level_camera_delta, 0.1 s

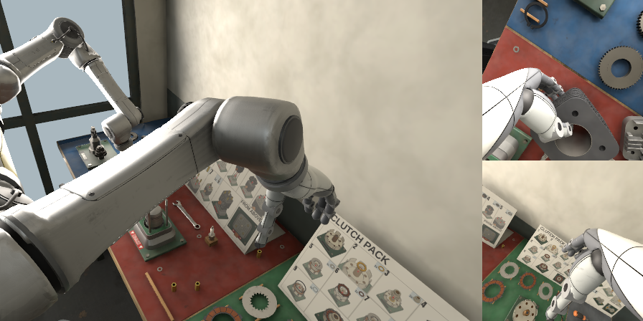R 119 383 381, 0 100 0, 81 0 59, 104, tips 9 -10 133, 25 112 135, 7 113 135, -11 113 131. L -282 829 1051, 76 61 22, 59 -79 17, 49, tips 15 -26 133, 25 -92 135, 7 -92 135, -12 -94 132. Base. Camera 1757, 6 58 82, 99 -11 0

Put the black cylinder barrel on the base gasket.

R499500499500500500500 L499489499500500498485t500479495i499520498m500513498r500507500 B500500500
